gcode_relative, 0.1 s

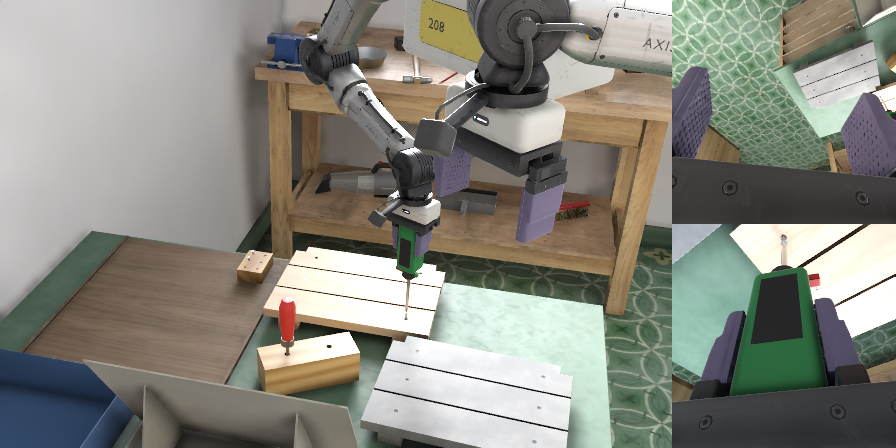R -4 -187 229, 0 0 -100, 25 -97 0, 42. L 461 410 733, 0 0 -100, 0 -100 0, 94. Base. Camera 979 855 1088, -53 -69 -50, -80 60 2

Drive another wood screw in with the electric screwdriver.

T1 G91 G1 X-0.4 Y-0.2 Z-2.2 A0.0 B0.0 C0.0 S31.9
